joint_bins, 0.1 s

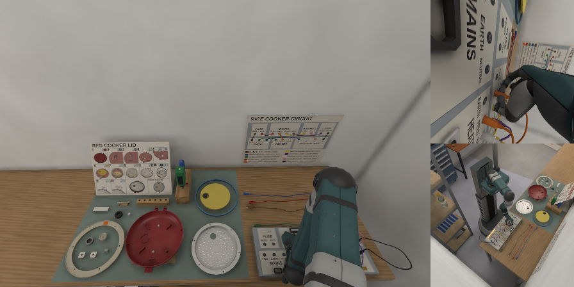R joints 18 78 129 -86 -63, 436 -146 40, 36 -68 -64, 89 47 0, 1, tips 16 35 106, 21 56 111, 7 45 62. Torso joints 800. Base. Camera 24 182 959, 74 8 -66, 10 -99 0

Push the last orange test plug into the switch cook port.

128 128 128 128 128 14 128 126 128 129 129 128 128 128 128 128 128 128 128
